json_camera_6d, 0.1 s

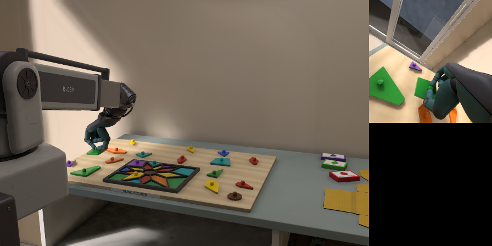R -302 96 1409, 0 97 24, -85 -13 51, 0, tips 18 36 104, 19 58 104, 7 33 76, -8 29 69, -17 31 61. Base. Camera 489, 0 -97 -24
{"arm": {"position": [-0.302, 0.096, 1.409], "rotation": [-0.528, 0.203, -0.824, -0.849, -0.126, 0.513], "gripper": 0.000, "thumb": [0.018, 0.036, 0.104], "index": [0.019, 0.058, 0.104], "middle": [0.007, 0.033, 0.076], "ring": [-0.008, 0.029, 0.069], "little": [-0.017, 0.031, 0.061]}, "base": [0.000, 0.000, 0.000]}

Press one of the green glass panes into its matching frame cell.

{"arm": {"position": [-0.272, 0.102, 1.366], "rotation": [-0.566, 0.199, -0.800, -0.824, -0.134, 0.550], "gripper": 0.000, "thumb": [0.018, 0.037, 0.103], "index": [0.019, 0.055, 0.103], "middle": [0.006, 0.033, 0.077], "ring": [-0.008, 0.029, 0.067], "little": [-0.016, 0.031, 0.062]}, "base": [0.000, 0.000, 0.000]}
